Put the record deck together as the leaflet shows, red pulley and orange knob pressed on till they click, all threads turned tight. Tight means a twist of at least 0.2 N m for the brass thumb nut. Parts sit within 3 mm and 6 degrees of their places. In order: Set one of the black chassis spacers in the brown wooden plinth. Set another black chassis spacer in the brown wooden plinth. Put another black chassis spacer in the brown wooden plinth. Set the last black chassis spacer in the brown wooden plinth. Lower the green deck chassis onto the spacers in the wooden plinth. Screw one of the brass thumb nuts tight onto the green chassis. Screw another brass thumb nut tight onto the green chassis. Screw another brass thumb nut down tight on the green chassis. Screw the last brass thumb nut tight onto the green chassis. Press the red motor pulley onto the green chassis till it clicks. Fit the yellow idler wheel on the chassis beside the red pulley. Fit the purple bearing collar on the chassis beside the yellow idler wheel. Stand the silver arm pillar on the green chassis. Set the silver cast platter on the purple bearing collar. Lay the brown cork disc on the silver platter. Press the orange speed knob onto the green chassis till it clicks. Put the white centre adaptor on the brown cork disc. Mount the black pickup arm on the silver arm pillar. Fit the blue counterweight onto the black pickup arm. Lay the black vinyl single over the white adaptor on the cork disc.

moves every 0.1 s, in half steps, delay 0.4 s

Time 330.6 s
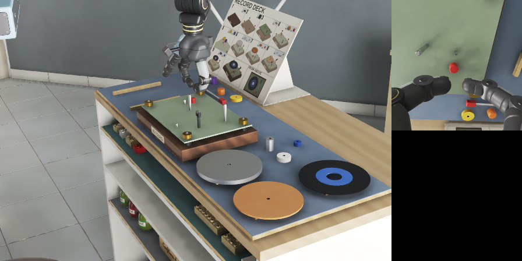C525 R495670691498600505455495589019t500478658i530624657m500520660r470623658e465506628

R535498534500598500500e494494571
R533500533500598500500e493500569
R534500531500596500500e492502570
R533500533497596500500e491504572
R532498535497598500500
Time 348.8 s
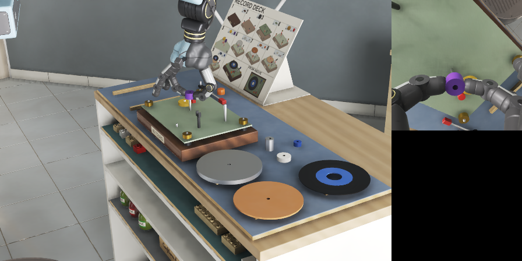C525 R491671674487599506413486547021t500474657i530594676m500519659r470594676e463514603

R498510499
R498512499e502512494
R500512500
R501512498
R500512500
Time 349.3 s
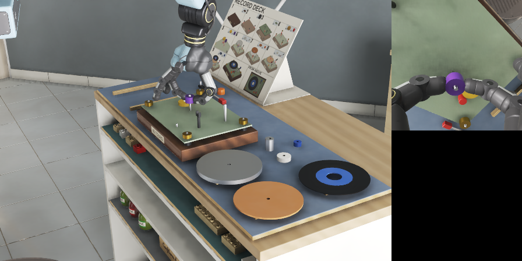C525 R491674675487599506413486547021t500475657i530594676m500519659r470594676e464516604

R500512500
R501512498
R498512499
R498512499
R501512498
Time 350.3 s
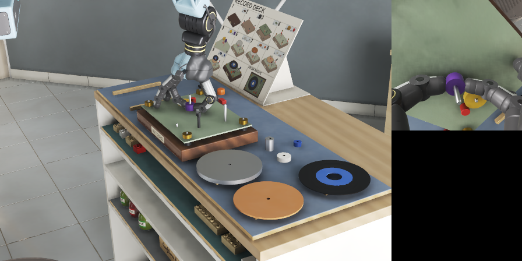C525 R491680674487599506413486547021t500475657i530594676m500519660r470594676e466521604

hold
R500500500
hold
Rt500503499m500495498
Rt500501500m500499500
Rt500499500m500501500
hold
Rt500498500m500500499
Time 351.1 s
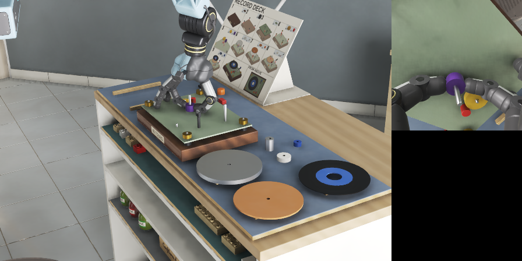C525 R491680674487599506413486547021t500475657i530594676m500519660r470595676e466521605

Rt500498500m500500499
Rt500495500i500504498m500505499r500504498
Rt500493501i500516492m500508500r500515492
Rt500493501i500520489m500506500r500520489
Ri500516490r500519488
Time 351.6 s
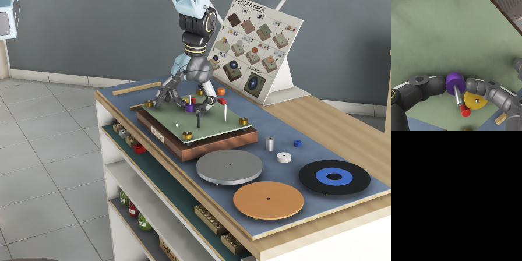C525 R491680674487599506413486547024t500474657i530594676m500521660r470595676e466521604

R500500500t500496502i500513490r500514490
Ri500510492r500510492
R500494500i500507495
R500478500
R503452495500504500500t500501501i500502498r500502498
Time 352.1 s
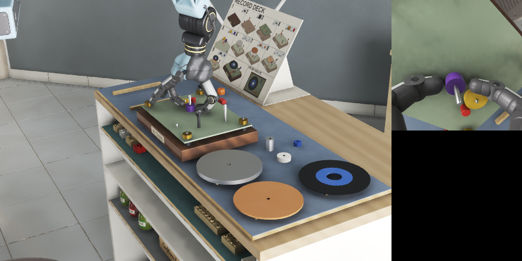C525 R491680674487599506413486547037t500468657i530613666m500528660r470614666e466521604

R513420489501510498500t500503500
R530410475500524497500t500504499
R557426457498544499500i500501499e465454466
R587454436498566499500e475478465
R610480421497582498500t500501500i500501500e487494476
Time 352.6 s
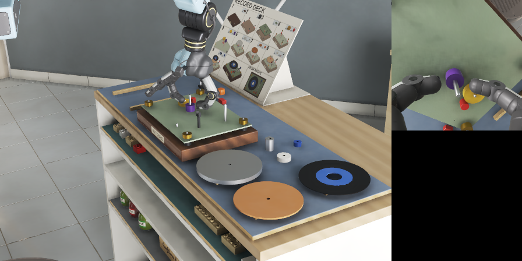C525 R491675674487599506413486548040t500466658i530623658m500528660r470624658e465517604

R624496411495592497500
R626510408494596498500
R625526410494594498500
R620554413494590498500
R606576426494578498500
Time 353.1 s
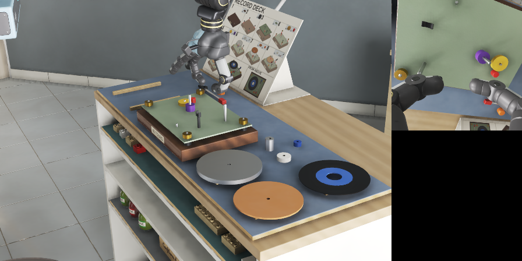C525 R509659661493599509443489582036t500469658i530625656m500528660r470625657e457506597

R581590445495558497500e539586521
R553584464495538497500e530576516
R523564482497518498500
R508540496498506496500
hold
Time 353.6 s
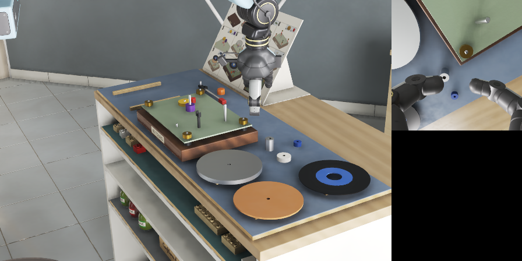C525 R540669639499600507521493598036t500469658i530625657m500528660r470625657e464518600

R497506500
hold
hold
hold
hold
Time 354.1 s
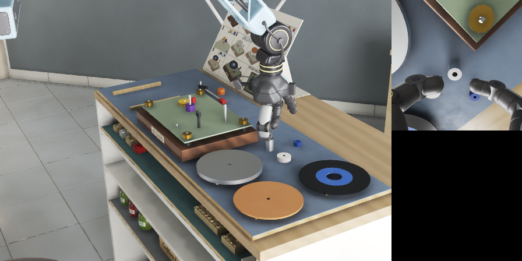C525 R547683634501600505539495592036t500469658i530625657m500528660r470625657e468531602

R500500503
hold
hold
hold
R498504499
R497510500
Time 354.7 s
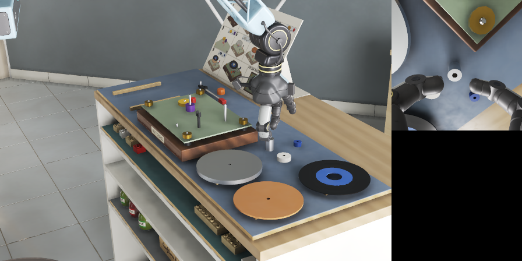C525 R547683634502600505538495592036t500469658i530625657m500528660r470625657e468531602

R497518500
R499526502502500501500
R498530499
R498530499
R500522500
R500514500t500502500m500499500
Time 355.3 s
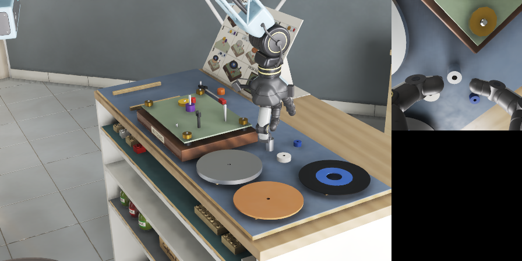C525 R546685634502600505538495592036t500469658i530625657m500528660r470625657e469532602

R501506498t500505500m500496500
hold
Rt500504500m500496501
R499500502t500503500m500496501
Rt500503500m500495500
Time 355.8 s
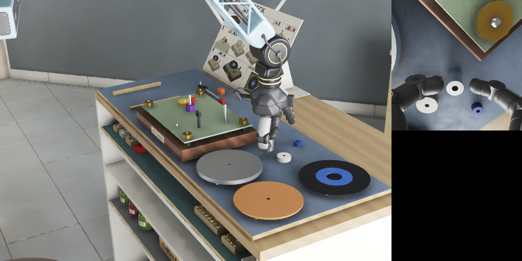C525 R546692634501600505538495592036t500470658i530625657m500528660r470625657e470538603

Rt500503500m500495500
Rt500504500m500495500
Rt500500499m500499499
Rt500502498i500498502m500495497r500497503
Rt500504497i500494505m500492496r500493506
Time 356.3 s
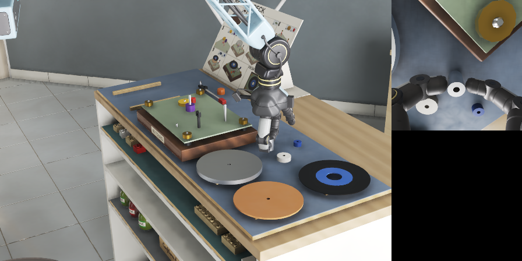C525 R546692634501600505538495592024t500475658i530625657m500522660r470625657e470538603

Rt500505497i500491508m500491496r500493506
Rt500506497i500492506m500491496r500492506
Ri500492506m500491496r500492506
Ri500492506r500492506
Ri500492505r500492505
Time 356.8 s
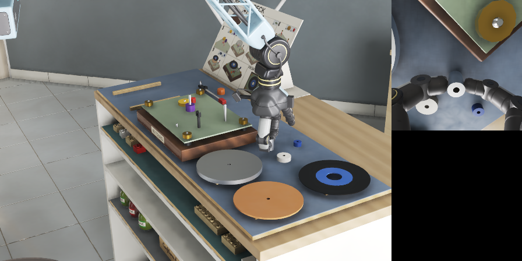C525 R546692634501600505538495592020t500476658i530623659m500519660r470622659e470538603

R500496500i500492505r500492505
R500482500r500492505
R497464500i500494503r500492505
R487434508500502500500r500493504
R470410518499506502500i500495503r500496502e476416495
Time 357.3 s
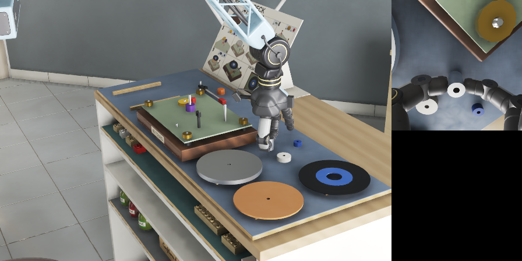C525 R546692634501600505538495592019t500477657i530609669m500519659r470610669e470538603

R447396533499510502500i500495502e467394499
R426398546500514500500r500498500e462384512
R408410557500518500500
R398424565500520503500i500498501r500497501
R410456559500518503500
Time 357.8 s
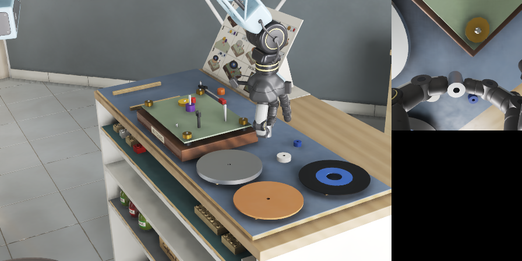C525 R544679636502600505540495592019t500477657i530601674m500519659r470599675e467526602

R434492541500514503500
R464520523500508503500
R486530510
R496522502
hold
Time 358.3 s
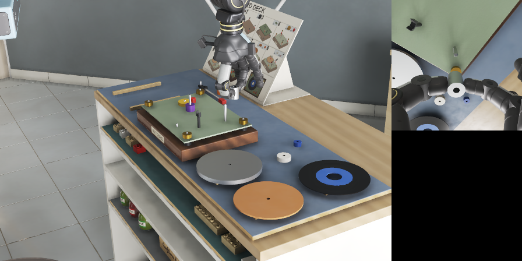C525 R522658650503600504553495585019t500477657i530596676m500519659r470595676e457497611

hold
hold
hold
R499502502
R499504502
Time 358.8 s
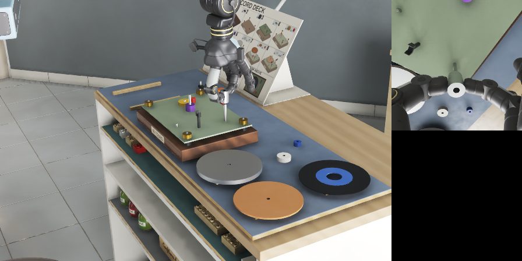C525 R517663653502600504556495583019t500477657i530595676m500519659r470595676e459498615

R499508502
R500510500
R500512500
R500512500
R500512500
R500512500
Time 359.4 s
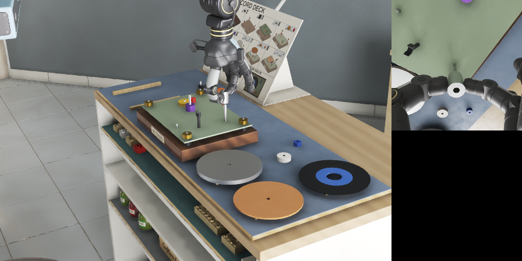C525 R516664653502600504556495583019t500477657i530595676m500519659r470595676e459498615

R499510502
R499510502
R499510502
R500512500
R500512500
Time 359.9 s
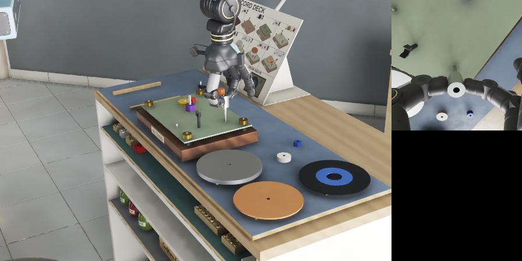C525 R517667653502600504556495583019t500477657i530595676m500519659r470595676e460500616

R500512500
R500510500
R500510500
R500512500
R500512500
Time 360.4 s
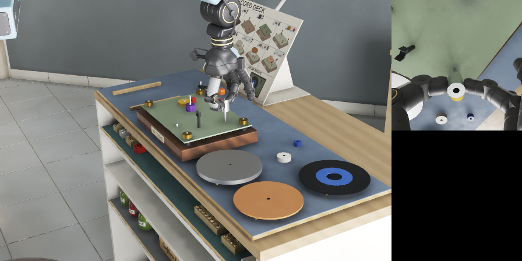C525 R517670653502600504556495583018t500477657i530595676m500518659r470595676e462502617

R500510500
R500510500
R500510500
R500512500
R499512502
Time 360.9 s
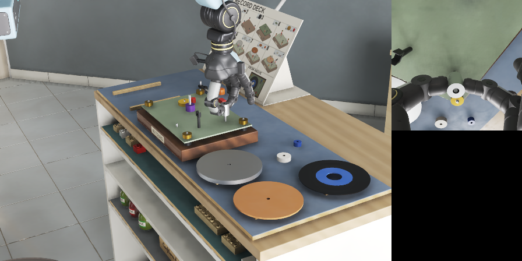C525 R517673653502600504556495583018t500477657i530595676m500518659r470595676e463505617

R499512502
R500510500
R500510500
R500506500
hold
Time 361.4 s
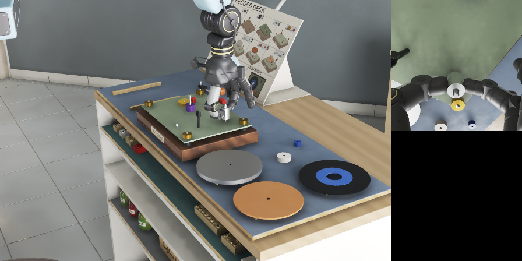C525 R517676653502600504556495583018t500477657i530595676m500518659r470595676e464507618

hold
R500502500
hold
Rt500503499m500494498
Rt500501500m500499500
Rt500499500m500501500
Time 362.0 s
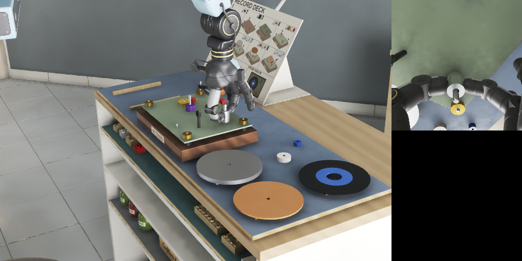C525 R517678653502600504556495583018t500477657i530595676m500518659r470595676e465508618

hold
Rt500499500m500501500
R500500500t500499500
Rt500495500m500504500
Rt500494500i500513493m500507500r500514493
Rt500496500i500519489m500505500r500517491
Rt500499501i500519488r500517490
Rt500501501i500515489r500516489
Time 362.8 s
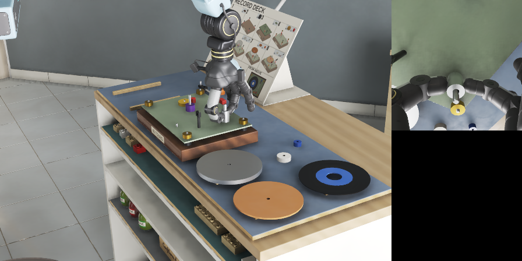C525 R517678653502600504556495583021t500475657i530595676m500520659r470595676e465508619

Ri500511492r500513490
R500494500i500508494r500509493
R500482500i500505496e492488487
R498462499t500497500m500503501r500503497
R499442494t500494500m500507501
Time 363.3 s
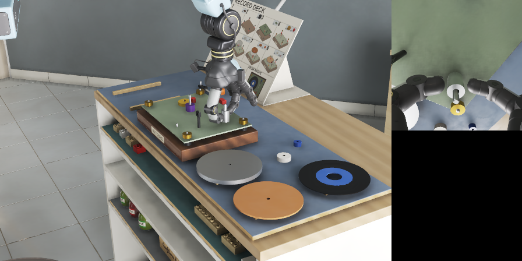C525 R517678653502600504556495583031t500471658i530616664m500526660r470615665e465508619

R498436482t500491502m500510502
R500450458t500489507m500511507
R500472431499500502500t500490511m500511512
R502490401t500490514m500510514
R501498381498500503500m500506509
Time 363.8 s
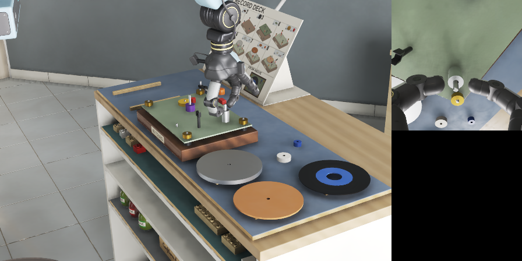C525 R517671653503600504556495583036t500469658i530624657m500528660r470624657e462503616

R500502368
R500508372t500499501e475516418
R500520385497500500500e480526427
R501536405e494538447
R501556432t500500499
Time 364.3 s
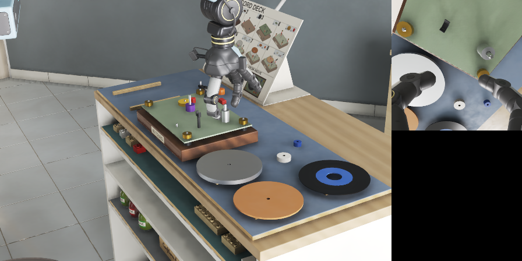C525 R517664633502600503556497583068t500454673i530624657m500546676r470625657e455499602

R500560458497500500500
R500548483
R501528496
hold
hold
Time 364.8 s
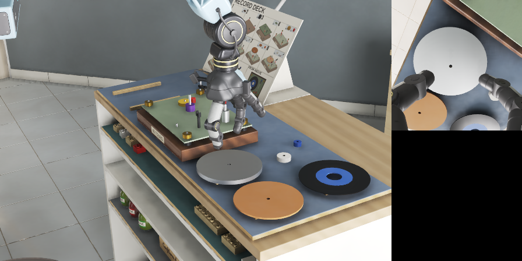C525 R517671605501600502556498583070t500453674i530624657m500546677r470625657e452507585

hold
hold
Rt500497501m500502500
Rt500482503i500499501m500517502r500499501
Rt500455498i500497502m500537498r500497502
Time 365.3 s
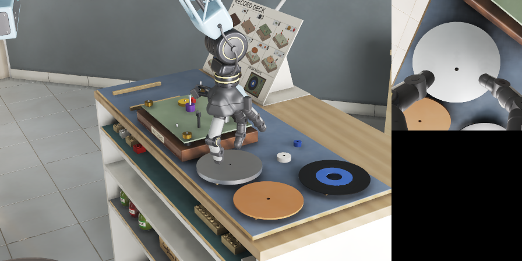C525 R517678603500600501556499583070t500453674i530624657m500546677r470625657e454512585

Rt500441487i500495502m500558488r500495503
Rt500446479m500554482r500495502
Rt500467483i500498500m500535485
Rt500483489m500516491
Rt500495497
Rt500495496
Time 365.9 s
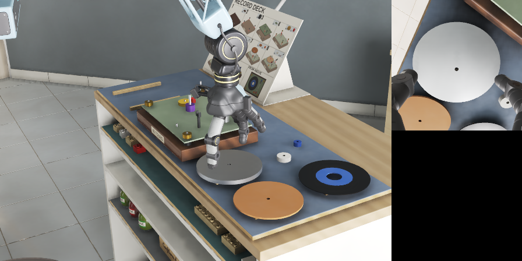C525 R517678603500600501556499583124t500425676i530622659m500572677r470622659e454512585

Rt500497497
Rt500502502i500499501m500499501r500499501
R500504500t500506506i500495503m500495503r500495503
R500508500t500510508i500491505m500491505r500491505
R500516500t500512509i500489507m500489507r500489507
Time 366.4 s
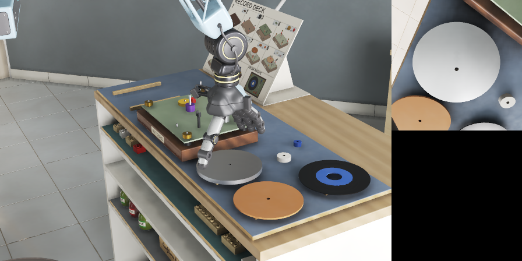C525 R517678603500600501556499583152t500382658i530618660m500618660r470618660e454512585

R500524500t500507506i500489508m500489508r500489508
R500532500t500504503i500494504m500494504r500495504
R501538498t500501501i500499501m500499501r500499501
R501536498t500509505i500496502m500495502r500495502
R499532502t500502501i500498501m500498501r500498501
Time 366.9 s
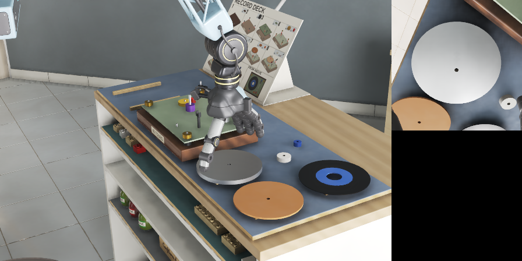C525 R517679603500600501556499583152t500388663i530611664m500612664r470611664e455513585

R500522503t500507504i500496502m500496502r500496503
R500514500t500513506i500494503m500494503r500493504
Rt500521509i500490505m500490505r500489505
Rt500494497i500502499m500502499r500503498
Rt500488494m500506498r500507497
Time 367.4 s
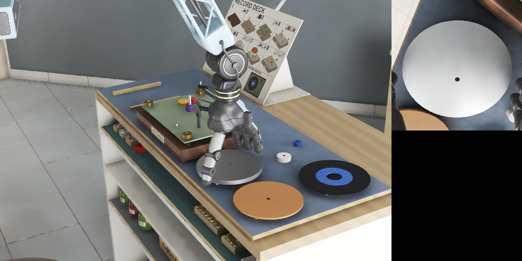C525 R517689603500600501556499583152t500397669i530602670m500602670r470602670e458520586

R500500503502500501500i500504499m500506497r500503499
R500500500i500497503r500495504
Ri500492506r500490506
Ri500489506r500489505
Ri500491504r500494503
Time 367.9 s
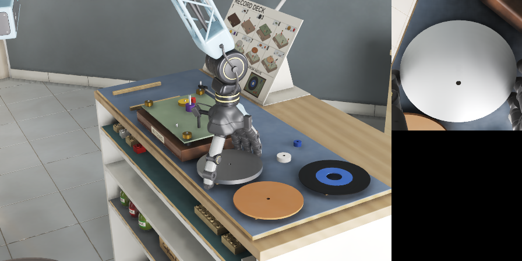C525 R517691603500600501556499583152t500400671i530599672m500600672r470600672e459521586

Ri500497501r500501500
Rt500507504i500495502m500496502r500498501
Rt500517508i500490504m500491504r500491503
Rt500527511i500483506m500486506r500484505
Rt500523509
